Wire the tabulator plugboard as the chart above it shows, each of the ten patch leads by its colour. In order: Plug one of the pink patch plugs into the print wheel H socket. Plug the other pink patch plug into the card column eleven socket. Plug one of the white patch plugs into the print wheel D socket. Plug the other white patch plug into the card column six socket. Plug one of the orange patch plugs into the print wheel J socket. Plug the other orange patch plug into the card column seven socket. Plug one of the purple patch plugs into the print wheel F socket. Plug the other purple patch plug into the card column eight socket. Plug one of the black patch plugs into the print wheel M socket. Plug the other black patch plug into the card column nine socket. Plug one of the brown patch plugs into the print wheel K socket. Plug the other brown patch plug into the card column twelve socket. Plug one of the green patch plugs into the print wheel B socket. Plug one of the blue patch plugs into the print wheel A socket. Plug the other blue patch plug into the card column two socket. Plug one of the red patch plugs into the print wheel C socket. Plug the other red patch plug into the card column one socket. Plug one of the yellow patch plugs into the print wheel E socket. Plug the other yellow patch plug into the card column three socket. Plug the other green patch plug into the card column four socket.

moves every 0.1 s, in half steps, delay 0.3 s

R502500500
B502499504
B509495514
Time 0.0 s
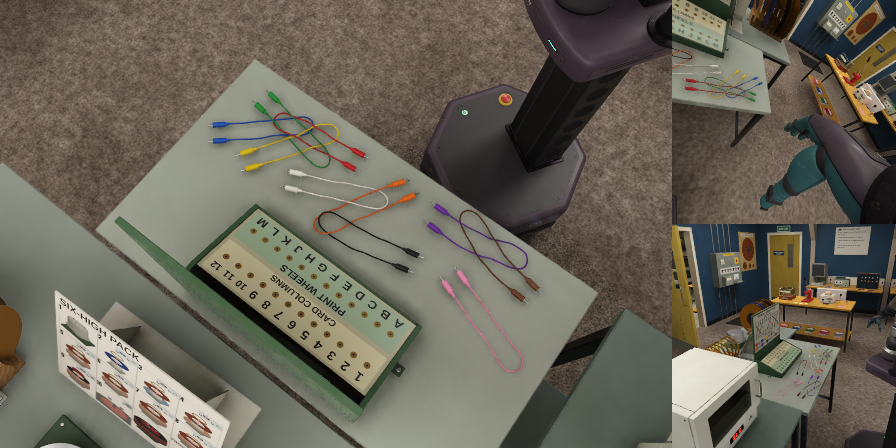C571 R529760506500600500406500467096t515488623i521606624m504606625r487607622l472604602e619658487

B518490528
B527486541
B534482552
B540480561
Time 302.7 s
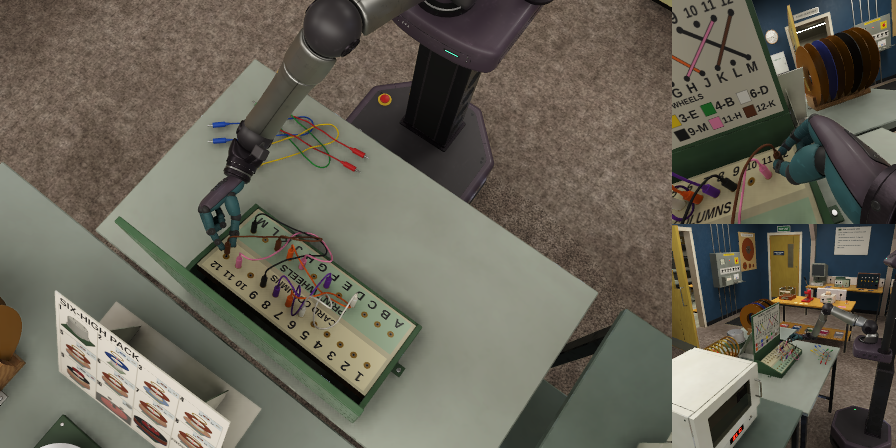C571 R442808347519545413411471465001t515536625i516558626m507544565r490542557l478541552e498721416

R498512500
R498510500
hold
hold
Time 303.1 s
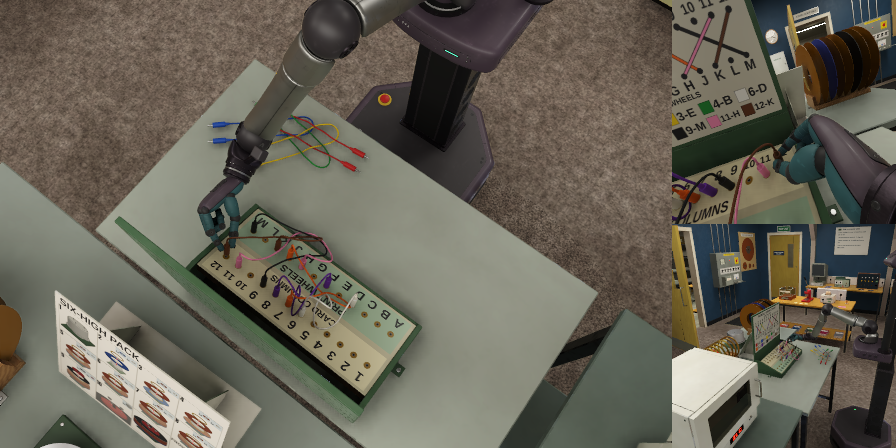C571 R441810347519545413411471465001t516536625i516558626m507544565r490542558l478541553e497722415

R502502500t500509497i501491497
Rt500510497i502489497m500500499
Rt500511496i502488496r500500499l501501499
Rt500513495i502486495m500500498r500500498
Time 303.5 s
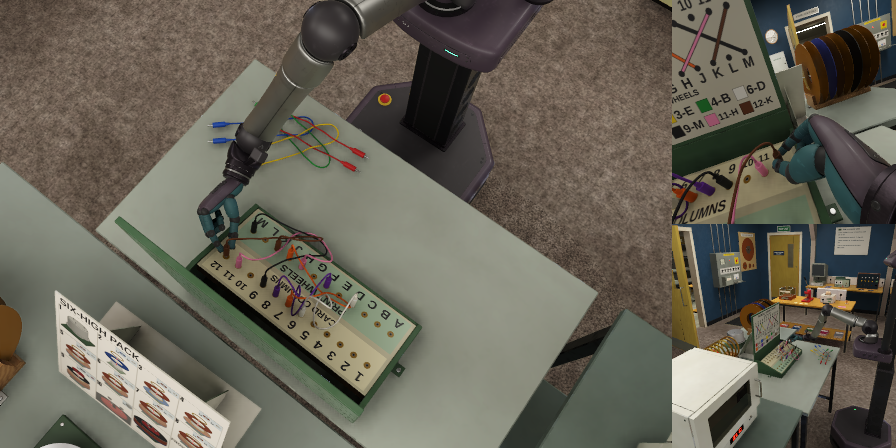C571 R441811347519545413411471465000t517536625i516558626m507544565r490542558l478541553e497723415

Rt500517494i503483493l500501499
R502502500m500501499r500501499
R502506500
R502510500499500504500
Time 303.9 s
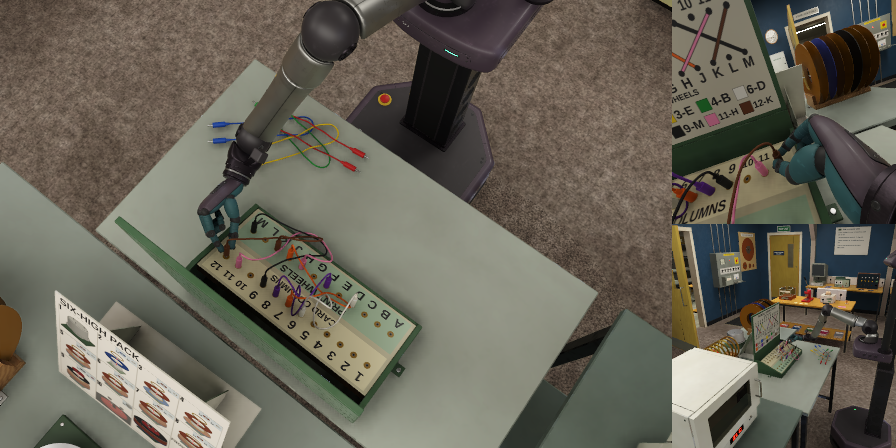C571 R441811347519545413411470465000t516536624i516557626m507544564r490542557l478541552e497723415

R502512500497502506500
R502514500497502506500
hold
R500508500
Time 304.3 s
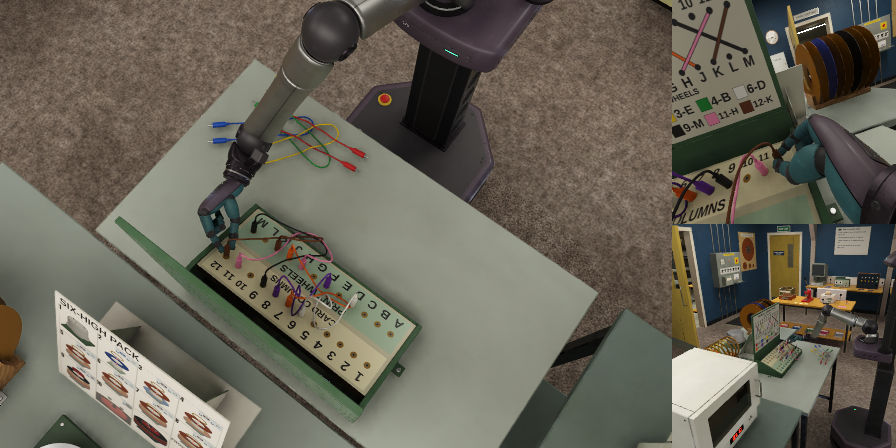C571 R441812347518545412411469466000t517536624i517557626m507545563r490543556l478542551e497724415

R500506500500500502500
hold
hold
hold
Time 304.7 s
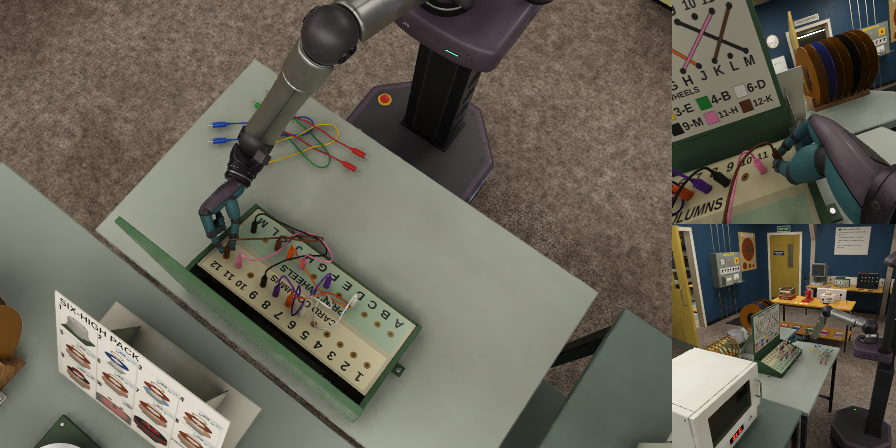C571 R441813347517544412412467467000t517536624i517557626m507545563r490543556l478542551e496726415

R502506498t500520492i503481492m500500499r500500499
R503508496500500502500t500523491i503478491
R503510496499502504500t500524490i503477490l500500499
R503512496
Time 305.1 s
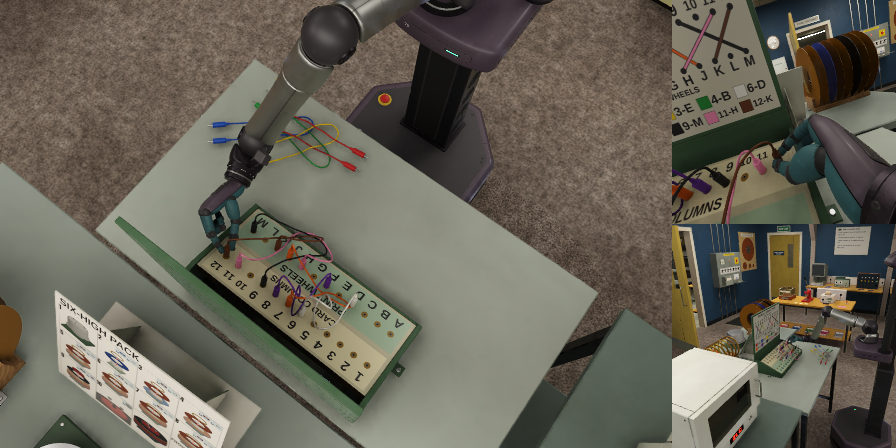C571 R441813347517544412412466467000t517536624i518557626m507545563r490543556l478542551e496726415

R502516498499502506500
R502520498497500506500
R502522498497500506500
R502522498499500504500t497522491
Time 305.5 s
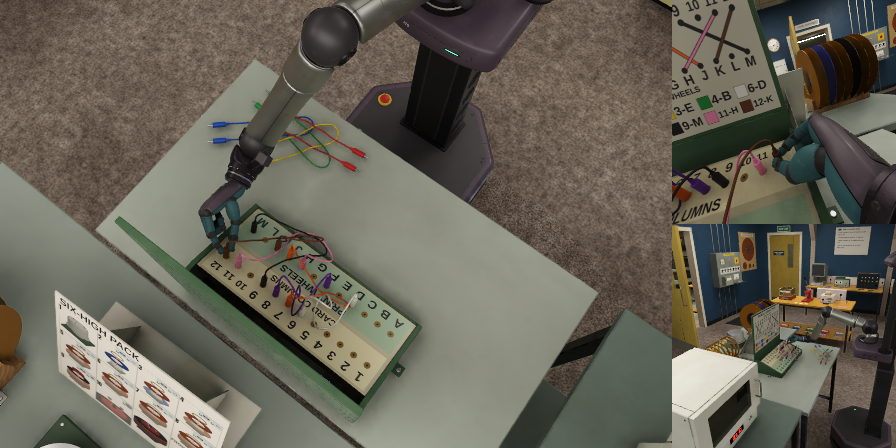C571 R440813346515543411413464468000t518537624i516557626m507545562r490543556l478542551e496727415

hold
R505510493500500502500t497515494i503483492
Rt500512495m500500501l501500501
Rt499496501i499501500m499498512r500497510l501497509
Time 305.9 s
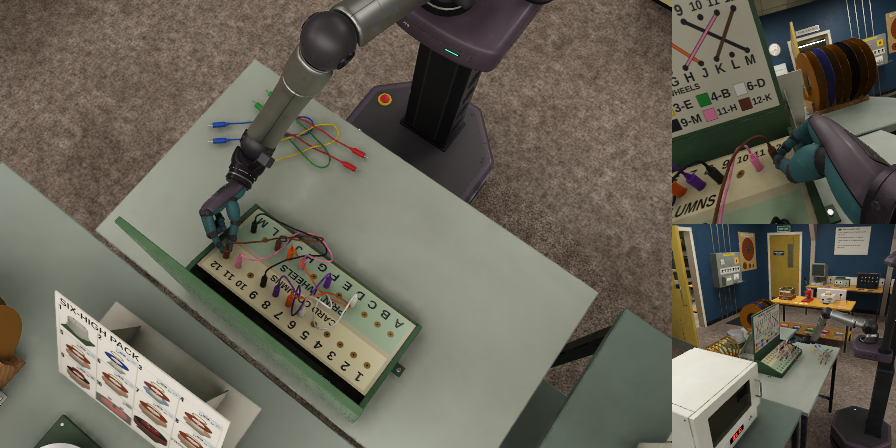C571 R440816347513543411413461469000t517544622i516553625m507545562r490543556l478542550e495730415

Rt500499500i495496498m499498510r500497509l501498508
Rm500499506r500499506l501499505
Rm500501499r500501500l500501500
R505500493503498496500t501501500i500496499m500500499r500500499
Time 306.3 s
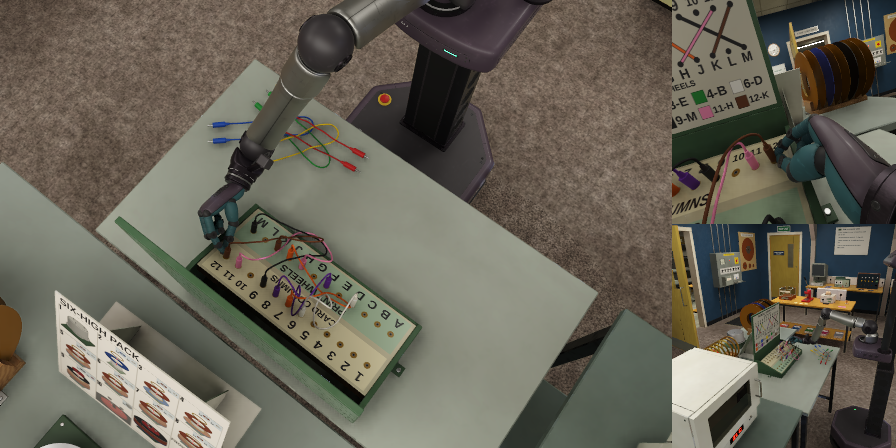C571 R439816347513543410413460469000t515542622i518554625m506543571r490540563l478539557e495731414

R503498490505498491500t501496501i499501500m500500501r500500501l501500500
R503496490506496489500t501490502i499507501m500500502r500500502l500500501
R505494491t501489502i499509501m500500502l500499502
Rt501490502i499509501m500500502r500500502
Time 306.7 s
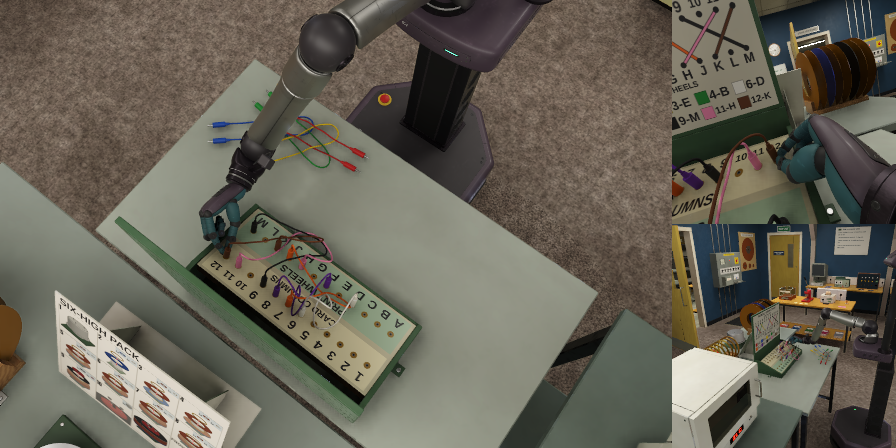C571 R440816346514543411413462468000t514542622i517554625m506543571r490541563l479540557e496730415

R504492501500500498500t500495501i499506500r500499501
R503484506503500496500t500499500i499502500
R505470509503500492500
R507462509503498492500i500499500e512462500
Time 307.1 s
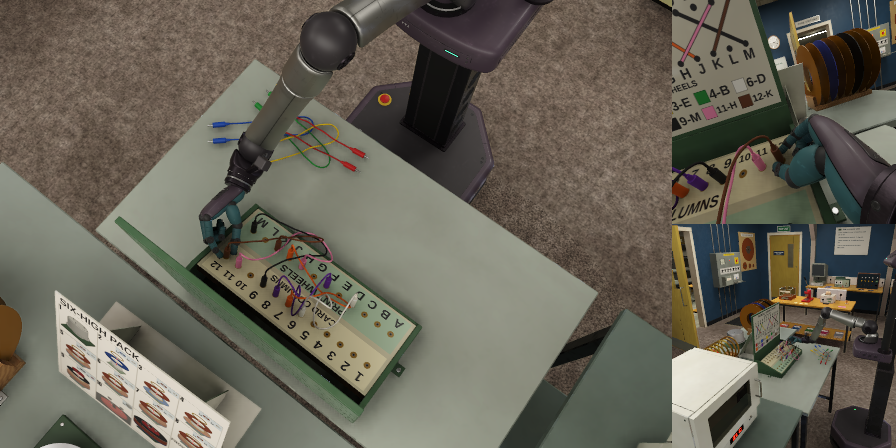C571 R440815345517544412412466467008t515530625i516563625m506544574r490541566l478539559e496729414

R509462509
R507470507
R505482505
hold
